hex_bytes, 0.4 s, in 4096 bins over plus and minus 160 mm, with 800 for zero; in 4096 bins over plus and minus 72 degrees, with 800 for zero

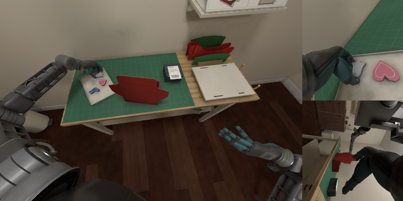R 347 453 75, -37 37 85, -91 -31 -27, 96, tips 15 -12 123, 21 106 124, 4 106 125, -13 107 122. L -403 591 520, 0 100 1, -39 1 -92, 41, tips 15 -12 124, 23 -81 126, 7 -54 126, -10 -41 66. Base. Camera 611, 0 90 44, 100 0 0

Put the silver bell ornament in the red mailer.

800800800800800800000800800800800800800800800800800800800800800800800800800C0A8037AB7F98028377F37FB8037F18008017D6800800800
